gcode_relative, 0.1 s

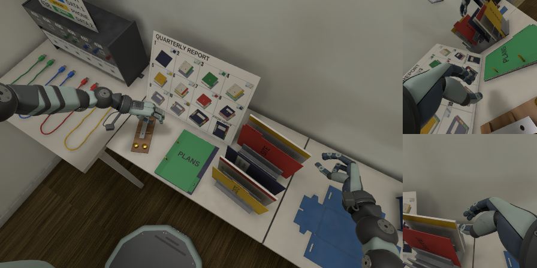R 627 -341 243, 29 78 -55, 95 -30 7, 18, tips 13 24 104, 20 55 105, 6 55 105, -8 34 55. L 564 204 97, 14 -27 -95, -46 83 -31, 30, tips 12 -18 104, 20 -61 105, 5 -61 105, -9 -34 55. Base. Camera 306 -150 841, 36 22 -91, 48 -88 -2

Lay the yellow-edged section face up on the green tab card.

T1 G91 G1 X1.7 Y6.3 Z-3.9 A-0.2 B0.2 C0.2 S18.8
T2 G91 G1 X0.0 Y0.0 Z0.0 A0.0 B0.0 C0.0 S30.5
